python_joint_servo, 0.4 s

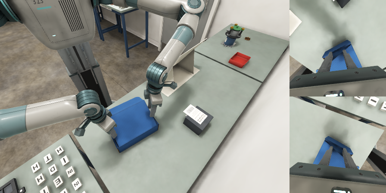R joints 71 24 -94 103 -109 79 -29, 544 -41 118, 0 7 -100, -94 -34 -3, 43. L joints 81 41 -108 107 -103 66 -44, 551 197 118, 0 -7 -100, 92 -38 3, 44. Torso joints 907. Base. Camera 857 -40 723, -53 34 -78, 55 84 -1
right.servo_j([1.243, 0.416, -1.636, 1.790, -1.904, 1.375, -0.513])
right.gripper.move(0.043)
left.servo_j([1.420, 0.718, -1.880, 1.872, -1.790, 1.151, -0.760])
left.gripper.move(0.044)
torso.move(0.907)
base.move(0.000, 0.000, 0.000)

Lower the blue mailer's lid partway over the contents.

right.servo_j([1.264, 0.421, -1.623, 1.790, -1.881, 1.390, -0.523])
right.gripper.move(0.042)
left.servo_j([1.438, 0.720, -1.866, 1.864, -1.760, 1.173, -0.779])
